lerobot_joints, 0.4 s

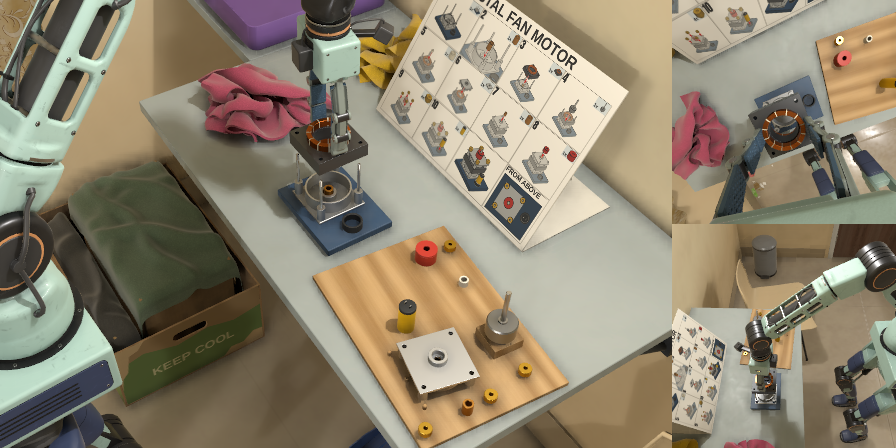R joints -10 37 1 89 -1 54 24, 569 107 174, 0 0 -100, -22 -98 0, 68. Torso joints 409. Base. Camera -60 -761 1092, 41 55 -73, 80 -59 0
{"j1.pos": -10.3, "j2.pos": 36.9, "j3.pos": 1.2, "j4.pos": 88.7, "j5.pos": -0.8, "j6.pos": 54.4, "j7.pos": 24.3, "grip.pos": 49, "t1.pos": 409.3, "forward.pos": 0.0, "left.pos": 0.0, "turn_left.pos": 0.0}

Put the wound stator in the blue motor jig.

{"j1.pos": -10.3, "j2.pos": 37.7, "j3.pos": 1.2, "j4.pos": 89.2, "j5.pos": -0.7, "j6.pos": 53.1, "j7.pos": 24.4, "grip.pos": 42, "t1.pos": 409.8, "forward.pos": -0.2, "left.pos": 0.1, "turn_left.pos": 0.0}
